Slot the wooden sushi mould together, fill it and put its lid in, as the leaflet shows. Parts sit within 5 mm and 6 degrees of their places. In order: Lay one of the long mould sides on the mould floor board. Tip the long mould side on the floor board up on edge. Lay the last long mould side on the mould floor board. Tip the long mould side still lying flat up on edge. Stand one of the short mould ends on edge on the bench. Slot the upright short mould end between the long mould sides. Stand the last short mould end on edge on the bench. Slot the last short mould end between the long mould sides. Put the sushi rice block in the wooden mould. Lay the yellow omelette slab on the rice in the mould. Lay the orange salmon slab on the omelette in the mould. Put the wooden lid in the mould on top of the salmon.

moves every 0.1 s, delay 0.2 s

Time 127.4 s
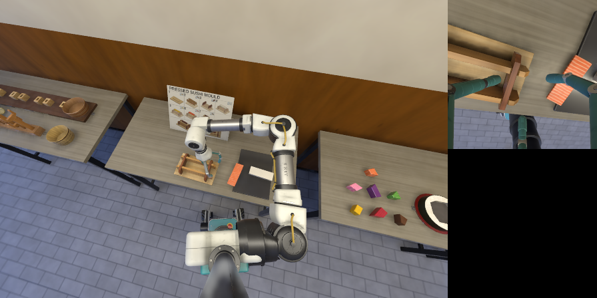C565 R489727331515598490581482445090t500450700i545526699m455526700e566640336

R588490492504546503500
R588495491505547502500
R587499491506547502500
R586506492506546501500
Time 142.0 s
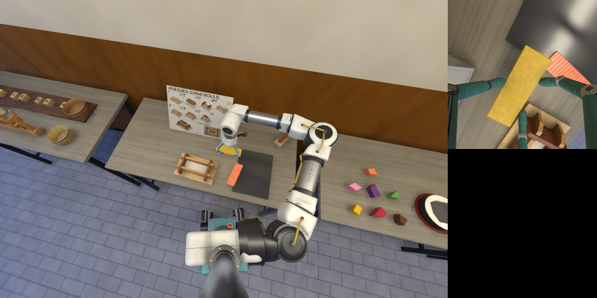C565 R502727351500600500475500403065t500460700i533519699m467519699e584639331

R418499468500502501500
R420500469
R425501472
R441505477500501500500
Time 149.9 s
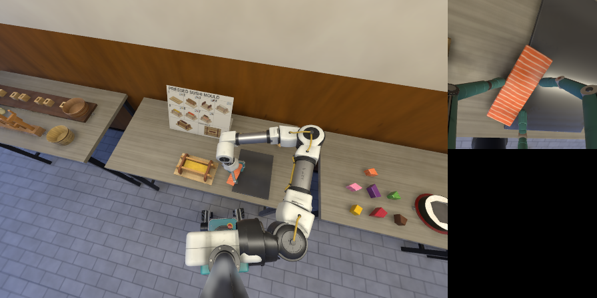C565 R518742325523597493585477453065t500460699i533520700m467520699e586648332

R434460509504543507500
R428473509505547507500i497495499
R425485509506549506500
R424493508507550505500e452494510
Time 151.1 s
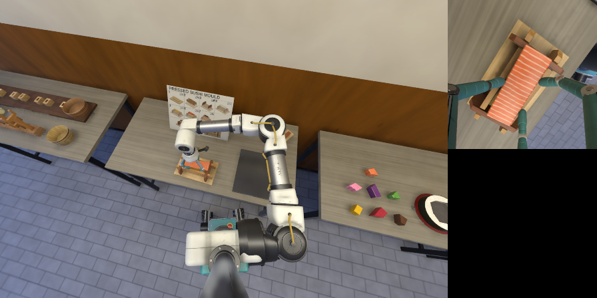C565 R459730333501600499474500403065t500460700i533519699m467519699e546640338

hold
hold
hold
R498503499
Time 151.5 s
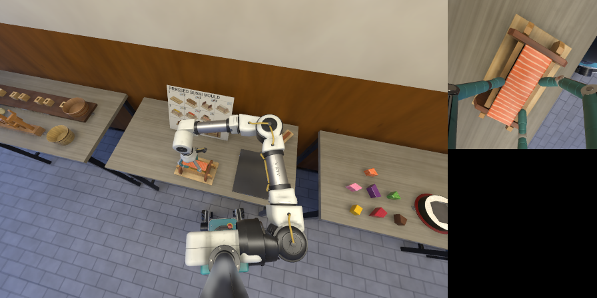C565 R458730334500600500471500404065t500460700i533519699m467519699e545640338

R498508499500500501500
R498510498
R498510498
hold
R499504499
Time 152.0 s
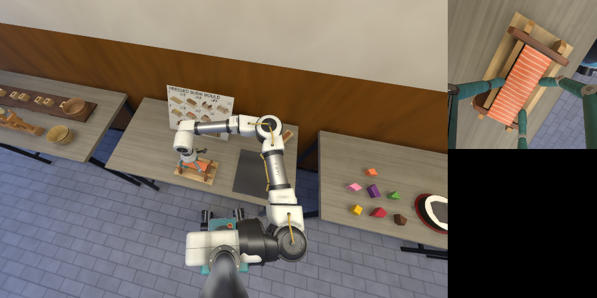C565 R457732333499600500471500404065t500460700i533519699m467519699e545642338

hold
hold
R499499499
hold
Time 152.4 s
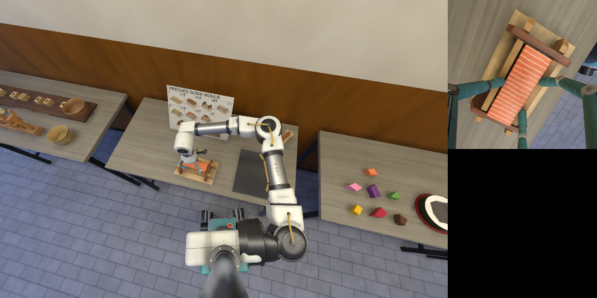C565 R457734333499600500471500404065t500460700i533519699m467519699e545643338

Rt500503500i499498500m501498500
Rt500499500i500500501m500500501
Ri501501500m499501500
Rt500498500i502501500m498501500
Rt500498500
Rt500497500i503501500m497501500
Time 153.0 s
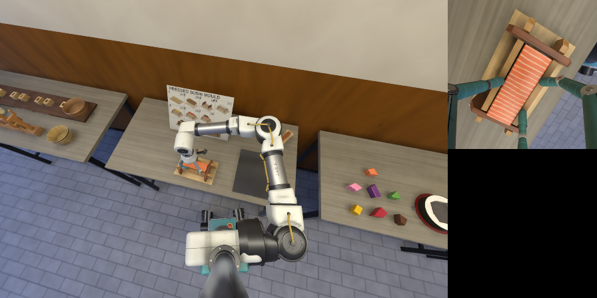C565 R457734333499600500471500404068t500458700i534520699m466520700e545643338

Rt500493500i507504500m492504500
Rt500493500i508505500m491505500
hold
hold
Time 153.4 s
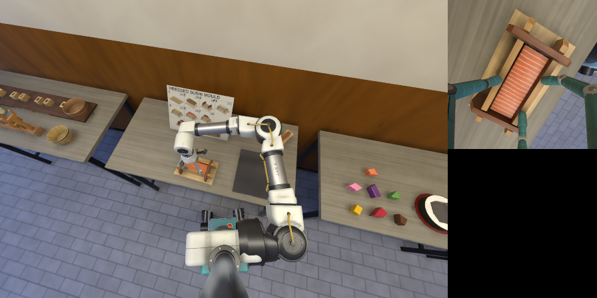C565 R457734333499600500471500404083t500451700i541523699m459523700e545643338

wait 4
R505491501500503500500t500505500i495497500m505497500
R514483505500506500500t500511500i490495500m510494500
R534482513500514500500t500512500i489494500m510494500
R553488520500522499500t500512500i490494500m510494500
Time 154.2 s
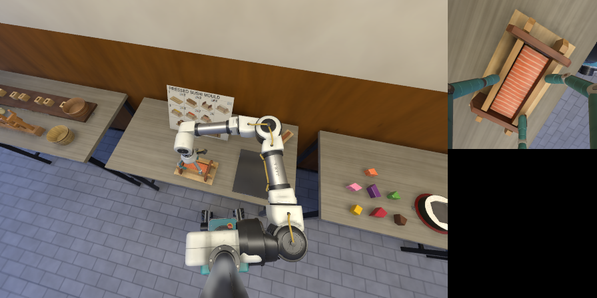C565 R458733334499600500470500405082t500452700i541523699m459524699e547641338

R568495526500528499500t500509498i490494498m511494498
R576499529500532500500t500502500i499499500m501499500
R579501530500533500500t500504499i496498499m504498499e573498486
R580501530500533500500t500499501i502501501m498501501e572497481
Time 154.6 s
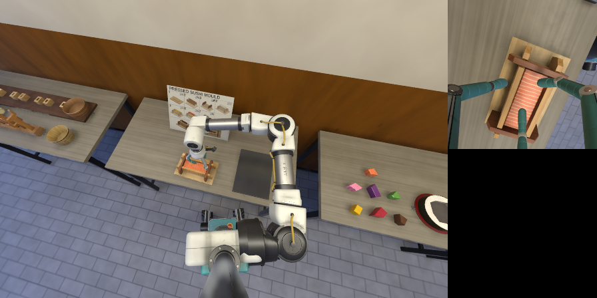C565 R474729340499600500449500414052t500467699i528516698m472516699e565639337

R579501530500533499500
R579500530500533499500m499501501
R579501530500533499500
R580501531500533499500
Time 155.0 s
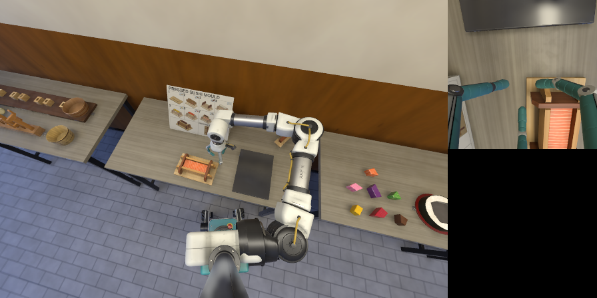C565 R499730351499600501421499438054t500467700i529516699m471516699e587638330

R580501531500533499500
R580501530500534499500e548504469
R580501530500534500500e544503469
R579500530500533500500
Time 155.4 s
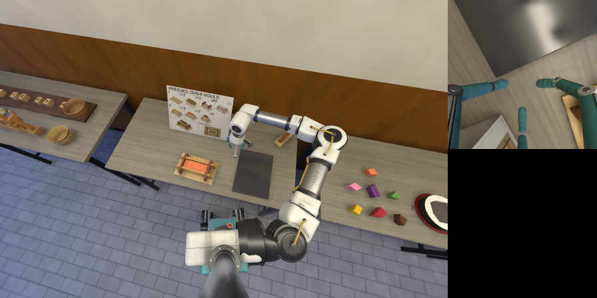C565 R525731361499600501404500471054t500466700i529517699m471517700e605640321

R579500530500533500500
R580501531500533499500
R580502531500533499500
R580502531500533499500
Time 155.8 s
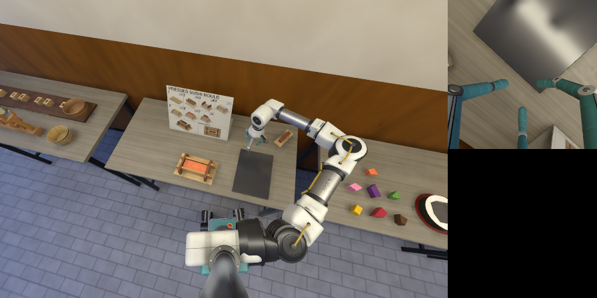C565 R550731371499600500400499507054t500466700i529517699m471517700e616641311

R580503530500533499500
R579504530500533499500e511507488
R577506529500532499500e506506493
R572507527501530499500
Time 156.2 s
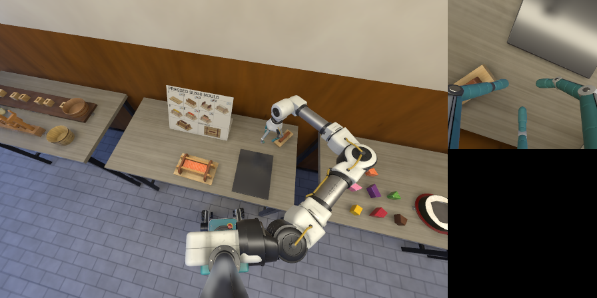C565 R575732381500600500409500542054t500466700i529517699m471517700e622644306

R559506522501525499500
R544505516501519499500
R526502509
hold
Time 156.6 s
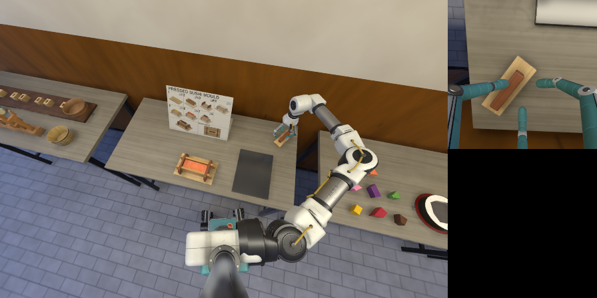C565 R597735390500600500427500569054t500466700i529517699m471517700e622646305

hold
hold
R499498499500500500500
hold
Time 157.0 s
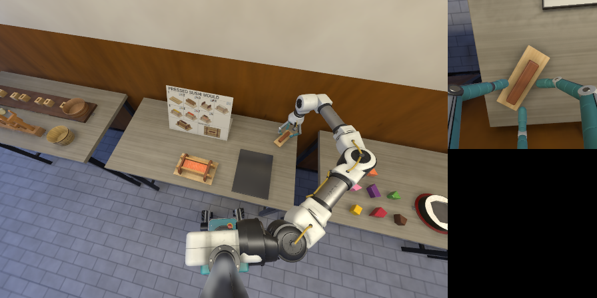C565 R602736392500600500432500573054t500466700i529517699m471517700e622646305

hold
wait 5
R496509497
R495519497
R495527496
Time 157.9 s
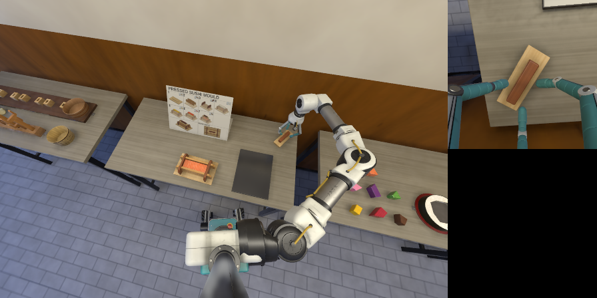C565 R602736392500600500432500573054t500466700i529517699m471517700e622647306

R496527498
R497519498
hold
hold
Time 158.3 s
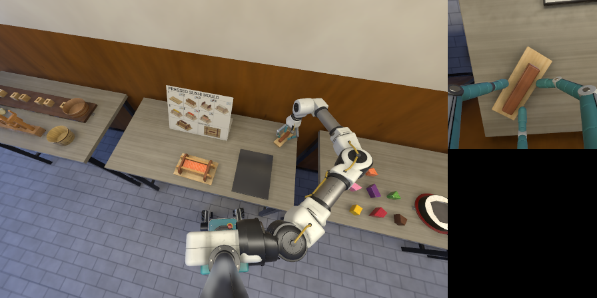C565 R601745391500600500432500573054t500466700i529517699m471517700e621650306

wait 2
Rt500503500i498499500m503498500
Rt500509500i493496500m507496500
Rt500512500i490494500m511494500
Rt500513500i490494500m511494500
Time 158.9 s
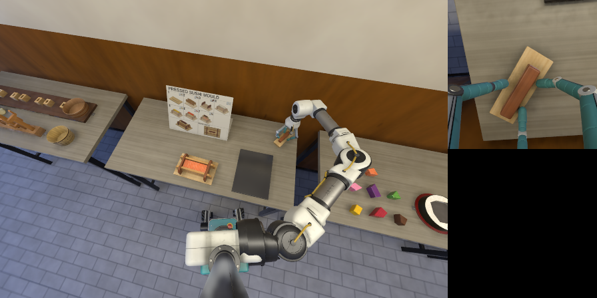C565 R601745391500600500432500573051t500468700i528516699m473516700e621650306

Rt500511500i490494500m510494500
Rt500501500i496498500m500499500
Ri495497500
Rt500507498i497496499m505495498
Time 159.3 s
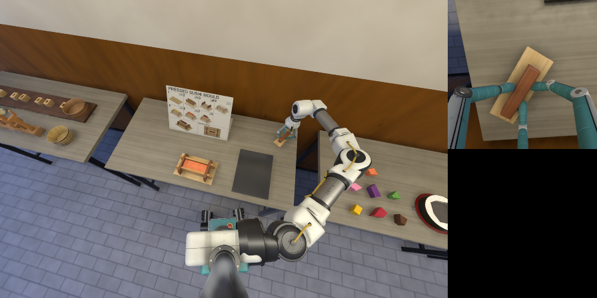C565 R601745391500600500432500573028t500480701i517511700m484511700e621650306

Rt500513497i493494497m512492496
Rt500515496i488492495m515491495
Ri488491495m511491496
Ri491490496m506490497
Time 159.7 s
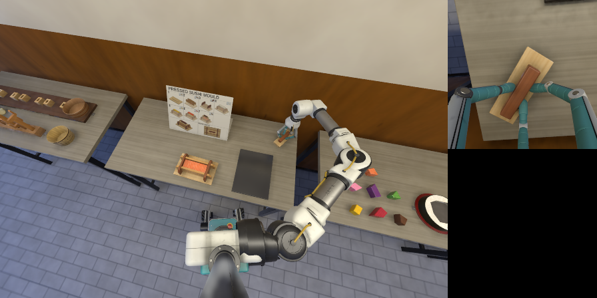C565 R601746391500600500432500573022t500481700i513511699m488511699e621650306

Ri495490497
Ri496490497m504489497
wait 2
R497487498500499500500i497490498m503489498
R491475495500497500500
R474464489500490500500
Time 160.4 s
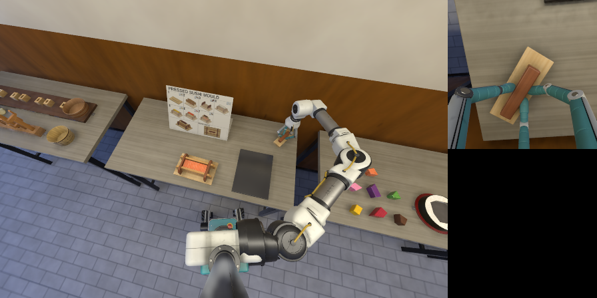C565 R601745391500600500432500573020t500480700i511510698m489510698e621650306

R455460482500482500500i498490498m503489498
R438460476500475500500e499480499
R429463472500471500500
R423468469500469500500i499490498m501489497
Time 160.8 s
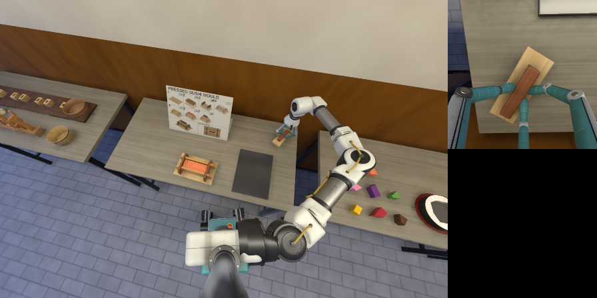C565 R592736388500600500424500565020t500480700i511510698m489509699e622645305

R421473468500467500500
R419479467499466500500
R419484467499466500500
R417490467499466500500
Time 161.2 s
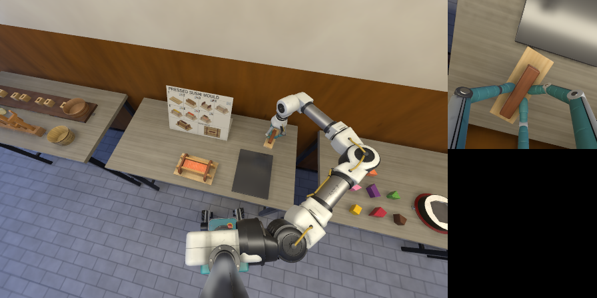C565 R568726379500600501406500535020t500479700i511509698m489509698e619640308

R417494467500466500500e471492525
R417497467500466500500e467492527
R417498467500466500500e461492529
R417498466499466500500t500515495m501490499e455495531
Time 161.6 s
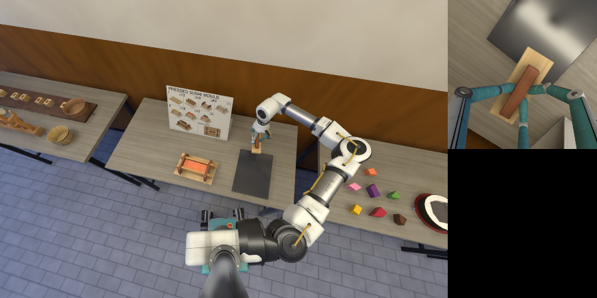C565 R543723369501600500400501498020t500479700i511509698m489509698e610637316

R417499466499465500500e452498531
R417499466499465501500e447499530
R417500466500465501500e444500528
R417499467500466501500e438499526
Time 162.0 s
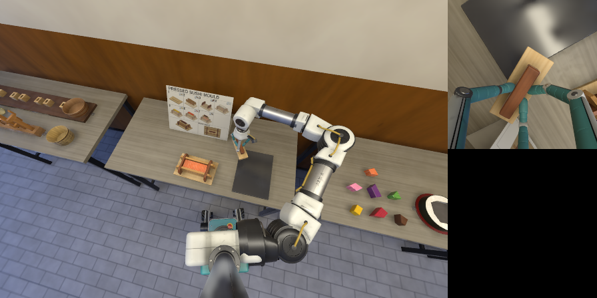C565 R517723358501600500408501461020t500479700i511509698m488509699e594635326

R417501467500466500500
R417501467500466500500
R417502467500466501500
R420504467500467501500
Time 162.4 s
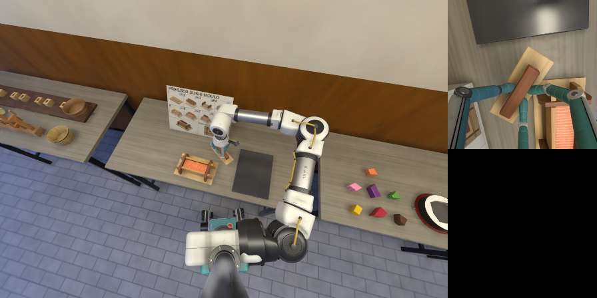C565 R491723348501600500429501430020t500479700i511509698m488509699e573635334

R425505470500469501500
R438506474500474501500
R453505480500481501500
R472502488500488501500
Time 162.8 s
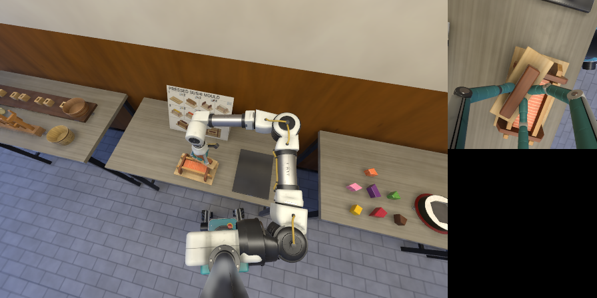C565 R467725339501600500458500409020t500479700i511509698m488509699e551637337

hold
hold
hold
hold
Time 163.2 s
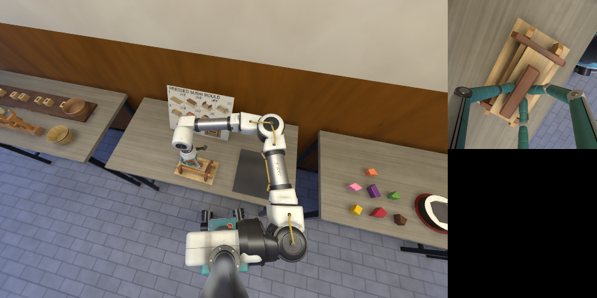C565 R458726335500600500471500404020t500479700i511509698m488509699e546639337

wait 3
R500500499
hold
hold
R500499500497500500500
